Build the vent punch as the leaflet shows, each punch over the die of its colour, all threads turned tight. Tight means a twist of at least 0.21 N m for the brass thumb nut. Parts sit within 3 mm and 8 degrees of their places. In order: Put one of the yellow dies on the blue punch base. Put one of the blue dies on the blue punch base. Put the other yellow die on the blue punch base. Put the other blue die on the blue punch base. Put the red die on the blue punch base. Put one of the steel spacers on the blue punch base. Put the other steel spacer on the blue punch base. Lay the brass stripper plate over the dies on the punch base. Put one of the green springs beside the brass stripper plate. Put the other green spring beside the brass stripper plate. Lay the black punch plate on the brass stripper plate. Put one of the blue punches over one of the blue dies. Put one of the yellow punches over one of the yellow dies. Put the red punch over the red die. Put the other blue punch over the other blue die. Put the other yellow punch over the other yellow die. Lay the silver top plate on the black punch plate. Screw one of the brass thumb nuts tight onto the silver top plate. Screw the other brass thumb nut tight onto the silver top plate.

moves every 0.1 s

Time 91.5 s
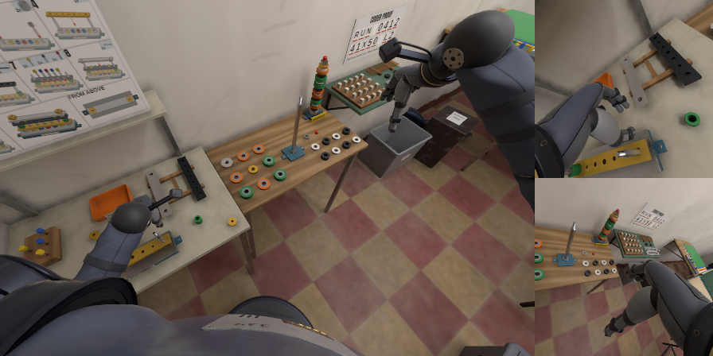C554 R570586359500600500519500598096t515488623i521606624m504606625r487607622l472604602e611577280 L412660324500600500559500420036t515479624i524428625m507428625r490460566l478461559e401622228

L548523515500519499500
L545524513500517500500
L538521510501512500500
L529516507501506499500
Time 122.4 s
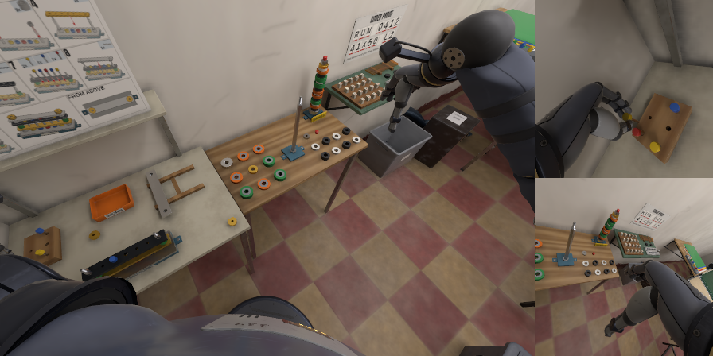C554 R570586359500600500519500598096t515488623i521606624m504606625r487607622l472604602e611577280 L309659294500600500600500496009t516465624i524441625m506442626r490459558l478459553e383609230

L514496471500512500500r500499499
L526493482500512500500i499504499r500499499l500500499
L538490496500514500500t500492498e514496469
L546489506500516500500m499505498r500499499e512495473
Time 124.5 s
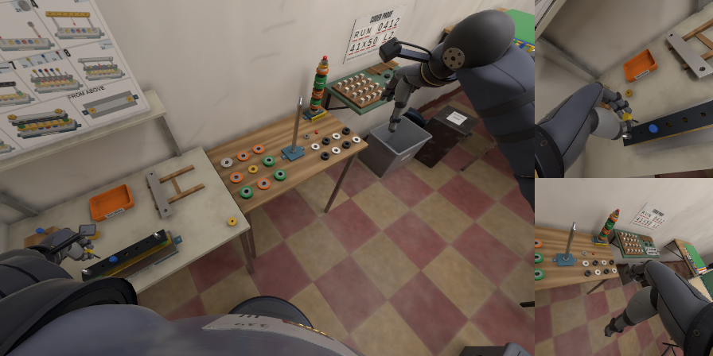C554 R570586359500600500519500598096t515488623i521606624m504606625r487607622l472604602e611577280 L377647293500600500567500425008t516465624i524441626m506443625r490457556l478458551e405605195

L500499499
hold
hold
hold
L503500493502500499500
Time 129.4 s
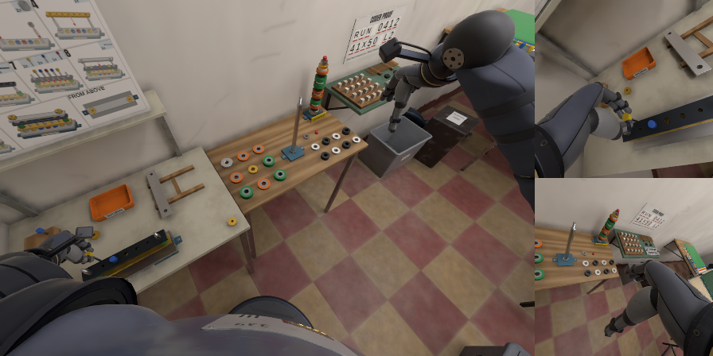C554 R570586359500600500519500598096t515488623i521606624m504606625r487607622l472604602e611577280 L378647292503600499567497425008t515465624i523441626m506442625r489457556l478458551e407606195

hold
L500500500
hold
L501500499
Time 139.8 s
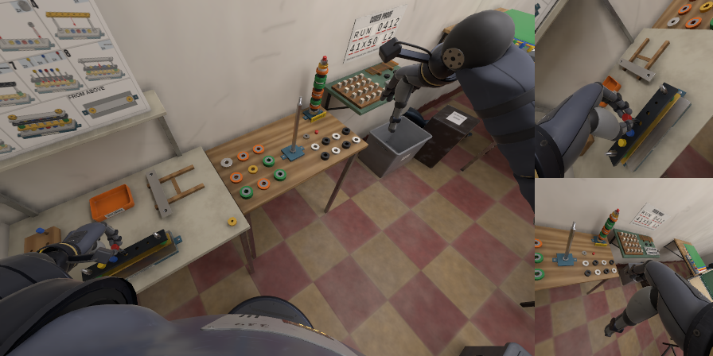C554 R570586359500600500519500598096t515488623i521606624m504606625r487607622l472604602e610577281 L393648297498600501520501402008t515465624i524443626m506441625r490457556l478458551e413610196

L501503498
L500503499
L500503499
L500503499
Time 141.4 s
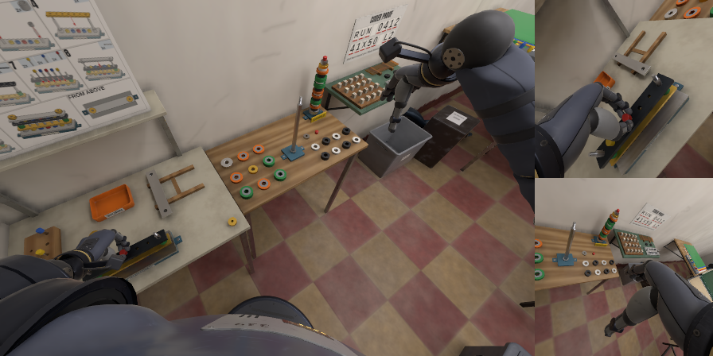C554 R570586359500600500519500598096t515488623i521606624m504606625r487607622l472604602e611577280 L394658297498600501520501402008t515465624i524443626m507441625r490457556l478458551e417611195

L500505500
hold
hold
hold
Lt500496499i500502499m500502499
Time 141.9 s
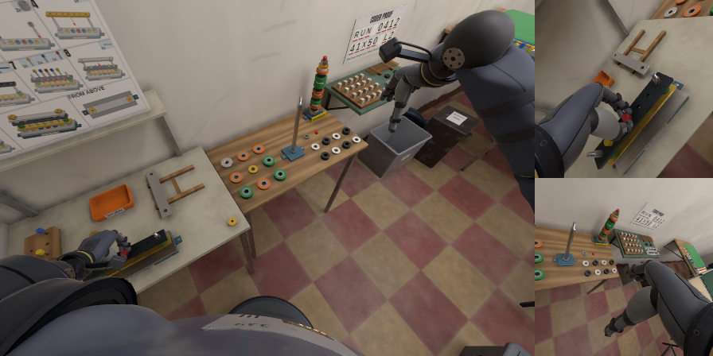C554 R570586359500600500519500598096t515488623i521606624m504606625r487607622l472604602e611577280 L394659297498600501520501402008t515465624i524443626m507441625r490457556l478458551e418611195

Lt500501500i500501500m500501500
Lt500501500i500498500m500499500
Lt500502500i500497500m500497500
Lt500503500i500496500m500496500
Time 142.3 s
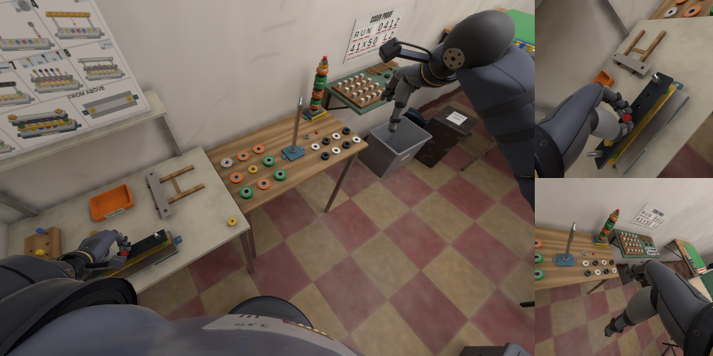C554 R570586359500600500519500598096t515488623i521606624m504606625r487607622l472604602e611577280 L394659297498600501520501402012t515468624i524441626m507440625r490457556l478458551e418611195

Lt500503500i500497500m500496500
Lt500502500i500495500m500498500r500501502l500501501
Li500497500r500502506l501502505
L499496500r500501505l500501504
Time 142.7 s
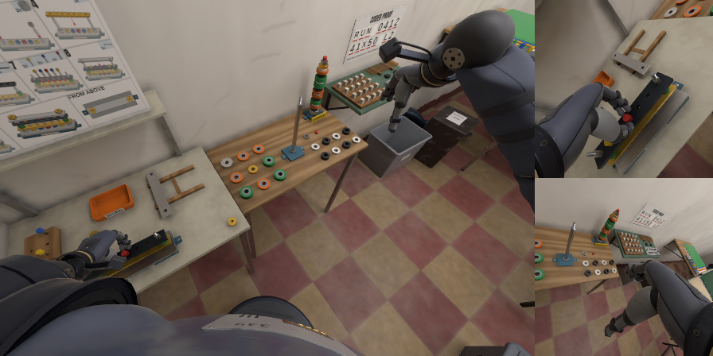C554 R570586359500600500519500598096t515488623i521606624m504606625r487607622l472604602e611577280 L394659297498600501520501402019t515470624i524436626m507436625r490458558l478460553e418611195

L496488500r500501503l500501502
L487484502t500504500i500496499m500496500r500500502l501502503
L472487505r500500502
L460493508i500497500r500500502
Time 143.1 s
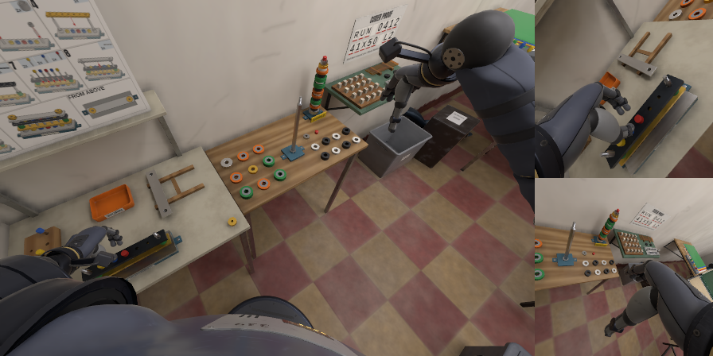C554 R570586359500600500519500598096t515488623i521606624m504606625r487607622l472604602e610577281 L387654298498600501520501402025t515473624i524433625m507433625r490459563l479462557e411610196

L452497510r500500502l500500501
L449499511r500500502l500499501
L449500512r500500502e471495519
L450501512l500499501e473496521
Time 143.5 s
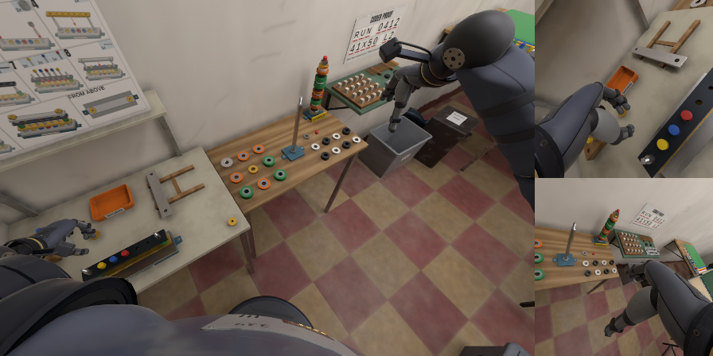C554 R570586359500600500519500598096t515488623i521606624m504606625r487607622l472604602e611577280 L367653302499600501520501402027t515474624i524432625m507432625r490459565l479461559e397606203

L450502512500500500500r500501501e473495523
L449504512l500500501
L449505513
L450506513500500500500
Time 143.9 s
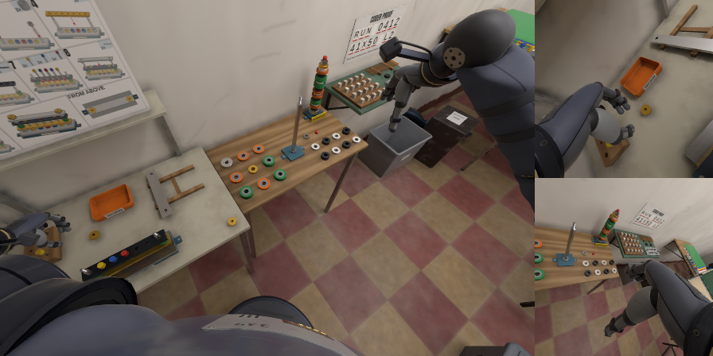C554 R570586359500600500519500598096t515488623i521606624m504606625r487607622l472604602e611577280 L344655308499600501520501402027t515474624i524432625m507432625r490460566l479461560e386604214

L451507513
L451509513499499500500
L452512514
L458513513
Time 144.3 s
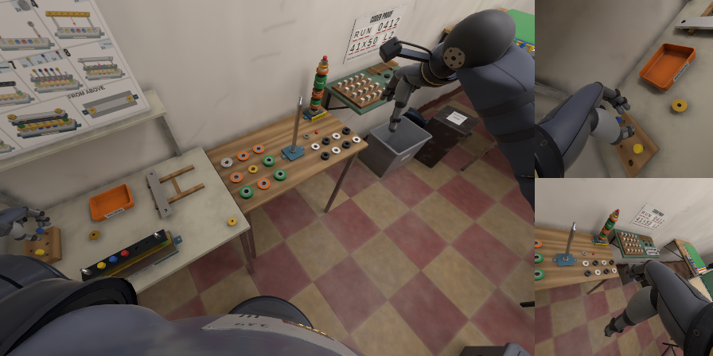C554 R570586359500600500519500598096t515488623i521606624m504606625r487607622l472604602e611577281 L323658314501600500520500402027t515474624i524432625m507432625r490460566l479461560e376601231

L467513510
L479509506
L492504502
hold
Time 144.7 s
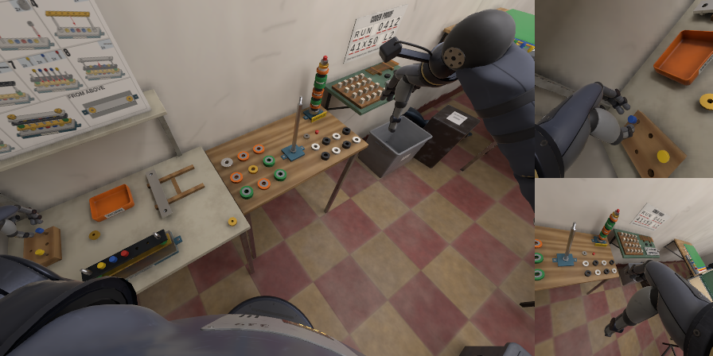C554 R570586359500600500519500598096t515488623i521606624m504606625r487607622l472604602e611577280 L314662317500600500520500402027t515474624i524432625m507432625r490460566l479461560e374600241

hold
hold
L500503500
L501507500
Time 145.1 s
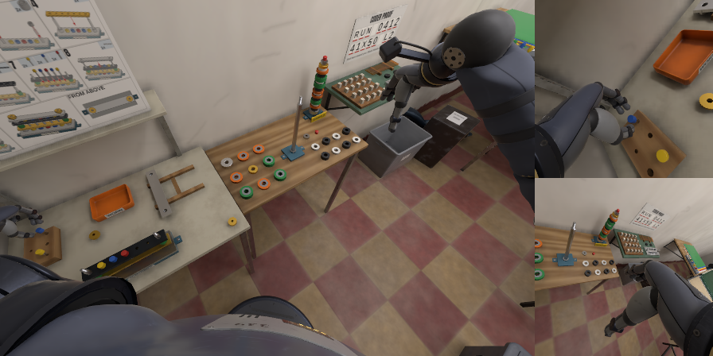C554 R570586359500600500519500598096t515488623i521606624m504606625r487607622l472604602e611577280 L314663317500600500521500402027t515474624i524432625m507432625r490460566l479461560e374600242

L501509499
L501508499t500497500i500503500m500503500
L501506500t500496500i499502500m499501500r500500499l500500499
L500504500t500498500i500503500m500502500r500499500l501500500
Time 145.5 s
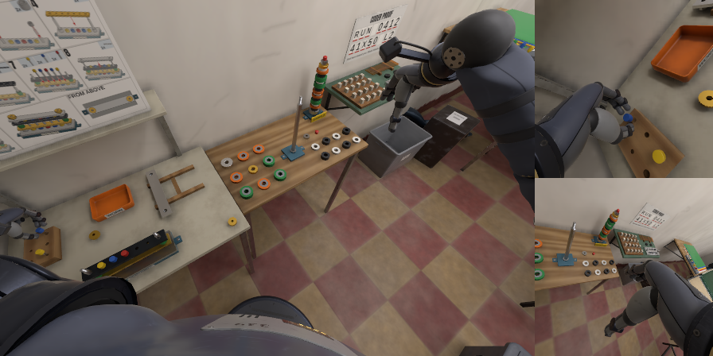C554 R570586359500600500519500598096t515488623i521606624m504606625r487607622l472604602e611577280 L314666317500600500521500402023t515472624i524434625m506434625r490460566l478461559e374601243

L500503500t500497500
L500501500t500501500i500501500m500499500r500500501
Lt500501500m500501500
Lt500497500i500504500m500504500
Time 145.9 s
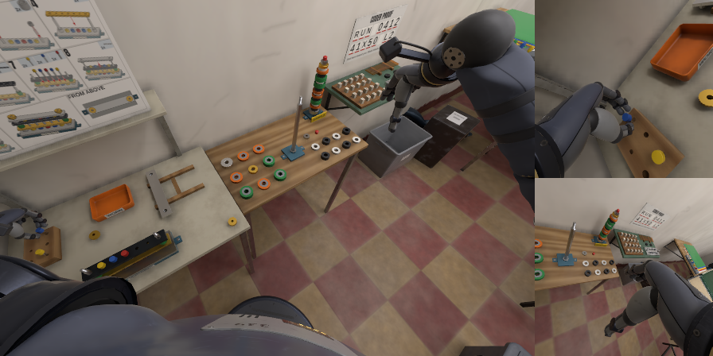C554 R570586359500600500519500598096t515488623i521606624m504606625r487607622l472604602e611577280 L314667317500600500521500402022t515471624i524435625m506434625r490460566l479461560e375602243

Li500505500
Lt500496500i500505500m500504500
Lt500496500i500505500m500504500
Lt500496500i500505500m500504500
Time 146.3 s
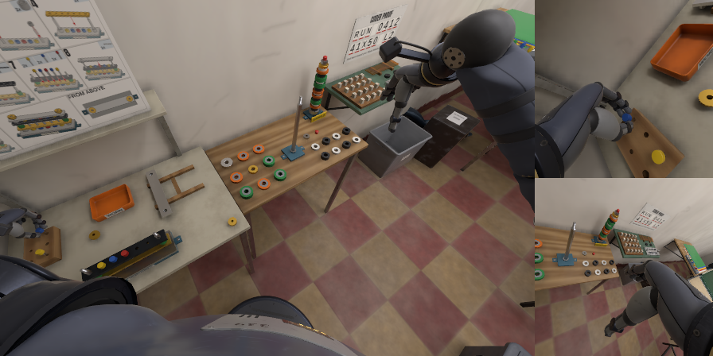C554 R570586359500600500519500598096t515488623i521606624m504606625r487607622l472604602e611577280 L314667317500600500521500402012t515467624i524441626m507440625r490460567l479461560e375602243

Lt500501500i500506500m500505500
Lt500497499i499502499m500501499r500500499
Lt501491497i499502498m500502498r500500497l500500498
L500499500t501489497l500500497
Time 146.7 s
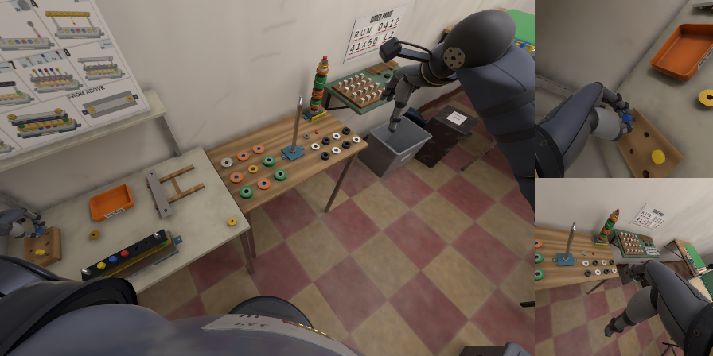C554 R570586359500600500519500598096t515488623i521606624m504606625r487607622l472604602e611577280 L314667317500600500521500402010t515467624i524443625m507441625r490460565l479461559e375602243

L500491500i499504499m499503499r500500497
L500483500r500500497l501500497
L501480499r500500497
L505480499500501500500i499505498m500504498r500500497l501499498
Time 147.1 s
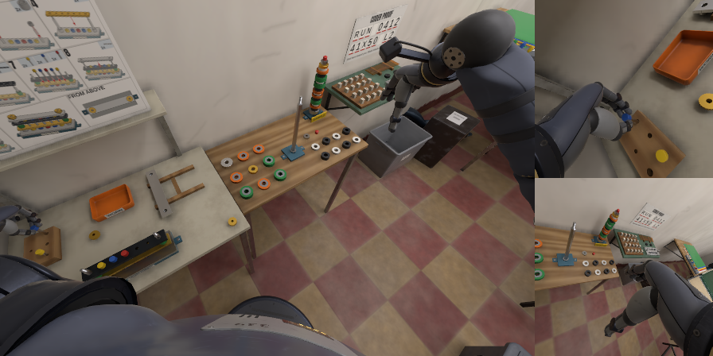C554 R570586359500600500519500598096t515488623i521606624m504606625r487607622l472604602e611577280 L314661317500600500521500402009t515465624i524442626m506441625r490460561l480461555e374600240

L518486498500502500500r500500497l500500498
L532492497500504500500
L544495495500506499500m500504499r500499497l500500498
L550494495500507499500
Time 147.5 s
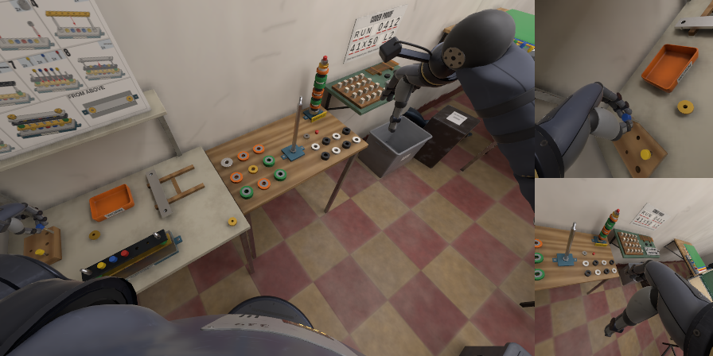C554 R570586359500600500519500598096t515488623i521606624m504606625r487607622l472604602e611577280 L326657316500600500515500401008t515465624i523443625m506441625r491460558l479461553e377601230

L553493494500507500500
L553492494500508500500r499499499l500499499
L553492494500508499500e512500475
L553492494500508499500e512499477
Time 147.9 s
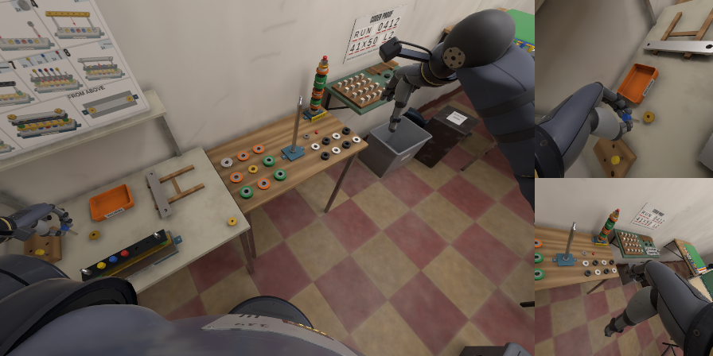C554 R570586359500600500519500598096t515488623i521606624m504606625r487607622l472604602e611577281 L349653313499600500504500400008t515465624i523443625m506441625r490459557l479460551e383603218

L553491493500507499500r500498499l500499499e513500479
L553491493500507499500
L553492492500508499500
L552493492500508499500
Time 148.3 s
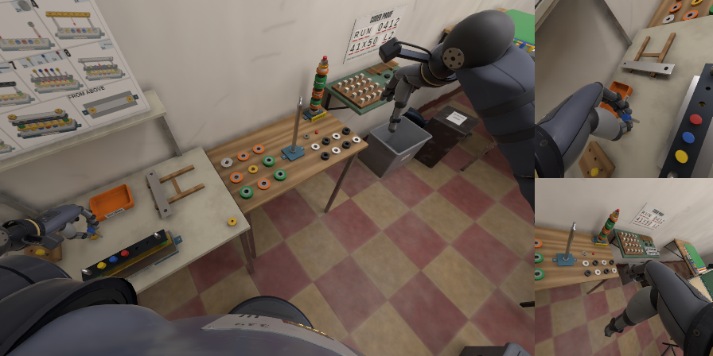C554 R570586359500600500519500598096t515488623i521606624m504606625r487607622l472604602e611577280 L372650310499600500493500400008t515465624i523443625m506441625r490457556l478459551e388603209

L551493492500506499500
L550494492500505499500
L541495493
L530496495
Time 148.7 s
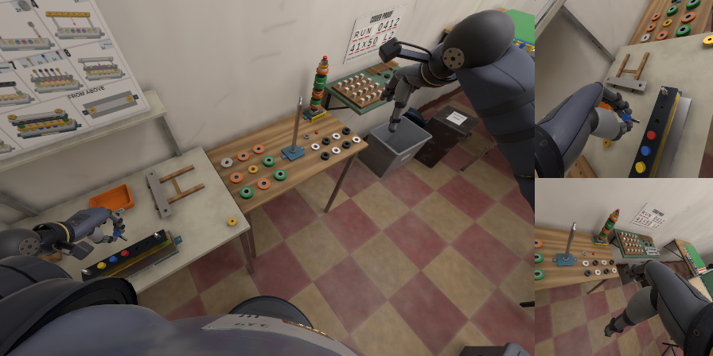C554 R570586359500600500519500598096t515488623i521606624m504606625r487607622l472604602e611577280 L393647306500600500486500401008t515465624i523443625m506441625r490457556l478459551e394604204

L516498498
L505500500
hold
hold
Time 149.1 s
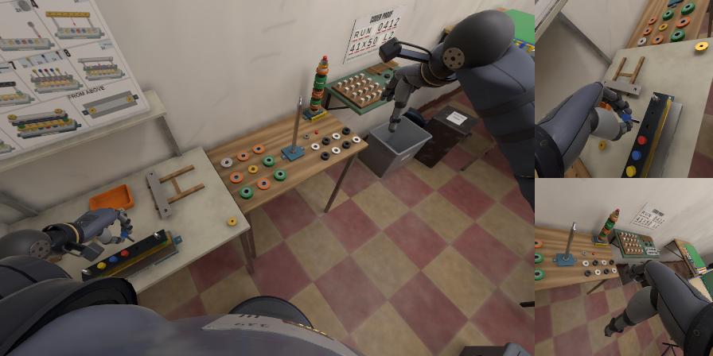C554 R570586359500600500519500598096t515488623i521606624m504606625r487607622l472604602e611577280 L397647306500600500486500401008t515465624i523443625m506441625r490457556l478459551e396605203

L505501493501500502500
L509502487502500504500
L509502487
L506502491
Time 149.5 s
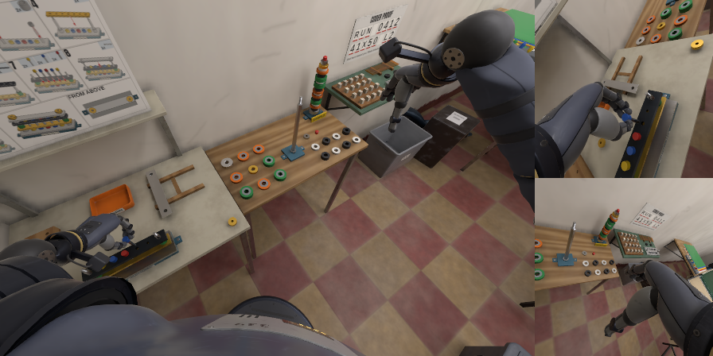C554 R570586359500600500519500598096t515488623i521606624m504606625r487607622l472604602e611577281 L399648302497600502486501401008t515465624i523443625m506441625r490457556l478459551e400604198

L503503496
L501503498
L500503499t500493498m500505498
L500503500
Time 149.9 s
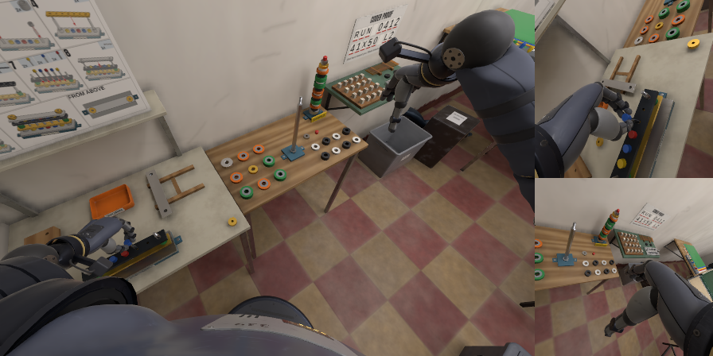C554 R570586359500600500519500598096t515488623i521606624m504606625r487607622l472604602e611577280 L400649300497600502486501401008t515465624i523443625m506441625r490457556l478459551e402604197

L500503500
L500502500
hold
L500501500
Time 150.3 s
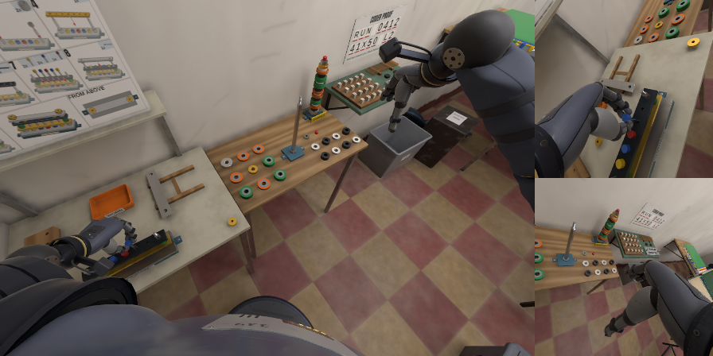C554 R570586359500600500519500598096t515488623i521606624m504606625r487607622l472604602e611577280 L400650300497600502486501401009t515465624i523443625m506441625r490457556l478459551e402604197

hold
hold
L500505500
L500511500
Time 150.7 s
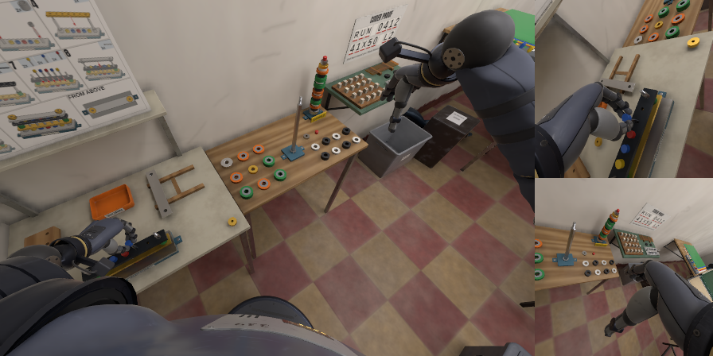C554 R570586359500600500519500598096t515488623i521606624m504606625r487607622l472604602e611577280 L400651301497600502486501401009t515465624i523443625m506441625r490457556l478459551e402604197

L500514500
L500514500
L500512500
L500509500
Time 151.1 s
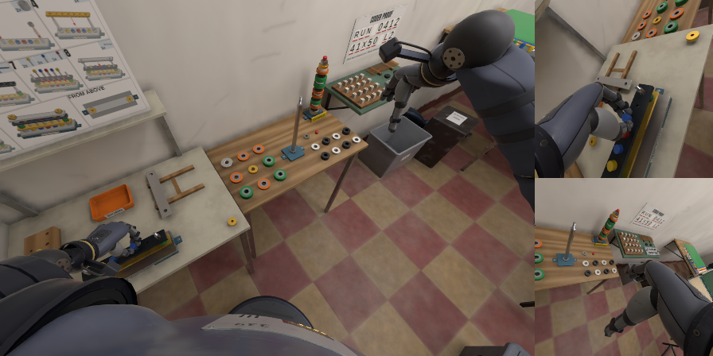C554 R570586359500600500519500598096t515488623i521606624m504606625r487607622l472604602e611577280 L400657300497600502486501401009t515465624i523443625m506441625r490457556l478459551e403606197

L500506500
L500505500
L500503500
hold
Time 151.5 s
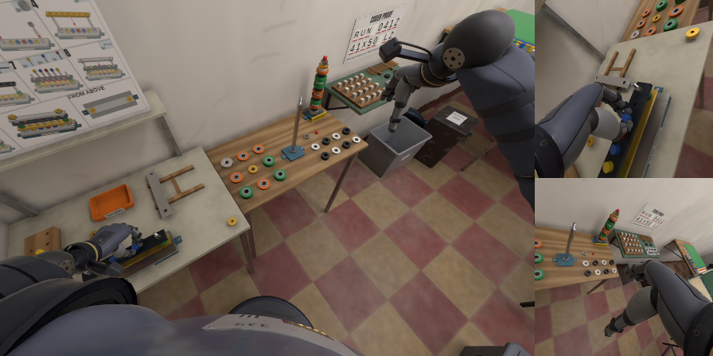C554 R570586359500600500519500598096t515488623i521606624m504606625r487607622l472604602e611577280 L400659301497600502486501401009t515465624i523443625m506441625r490457556l478459551e404606197

hold
Lt500494498i500503499m500503498
Lt500498500i500501500m500501500
Lt500501500i500499500m500499500
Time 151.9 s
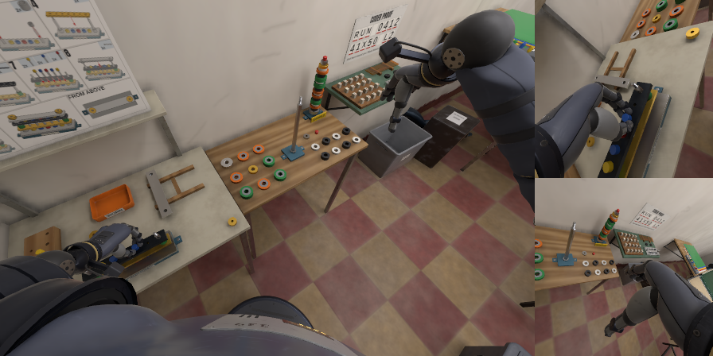C554 R570586359500600500519500598096t515488623i521606624m504606625r487607622l472604602e611577280 L400659301497600502486501401010t515466624i524443626m506441625r490457556l478459551e404606197

Lt500502500i500498500m500498500
Lt500503500i500496500m500497500
Lt500503500i500496500m500496500
Li500495500r500501502l500501501
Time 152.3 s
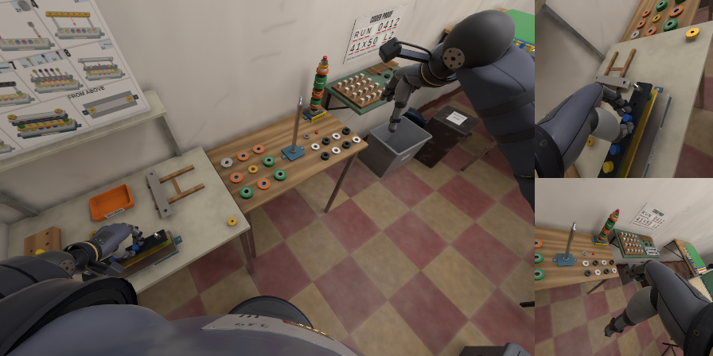C554 R570586359500600500519500598096t515488623i521606624m504606625r487607622l472604602e611577280 L400659301497600502486501401017t514470624i524438625m506437625r490457556l478459551e404606197

Lr500503503l500501503
L500499500r500501505l501502506
L496492500r500501503
L490485501t501504500i500496500m500496500r500500502
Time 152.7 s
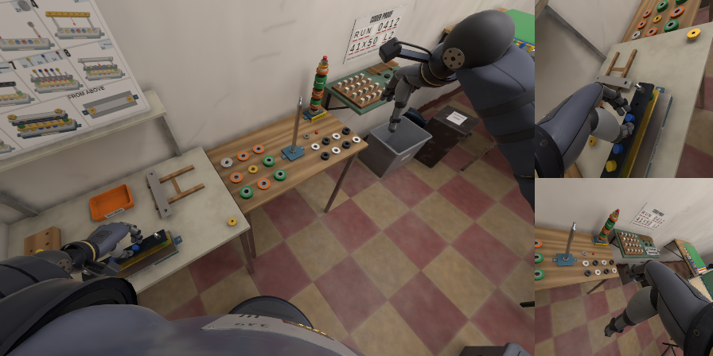C554 R570586359500600500519500598096t515488623i521606624m504606625r487607622l472604602e611577280 L399657301497600502486501401020t515470624i524435625m506436625r490459561l479461556e403606197

L475485503r500500502l500500502
L460488504500499500500t500503500r500500502
L450493504499494499500r500500502l500500502e481493509
L447498503499490498500r500500502
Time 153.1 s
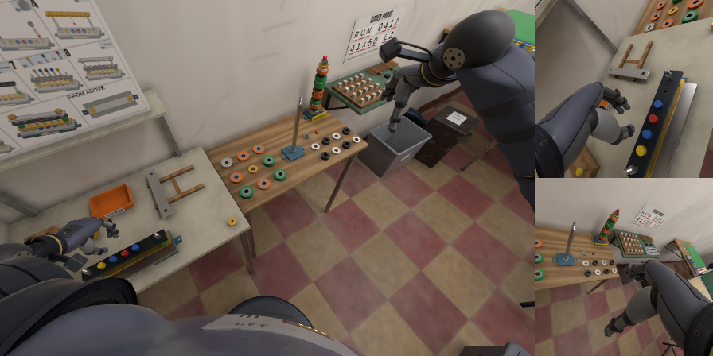C554 R570586359500600500519500598096t515488623i521606624m504606625r487607622l472604602e611577280 L381652302498600501491501400027t515474624i524432625m506432625r490459563l479461558e395601200

L446502501499489498500r500500502l500500502
L446505499499490498500r500500502
L446508498500494499500
L446509497r500501501
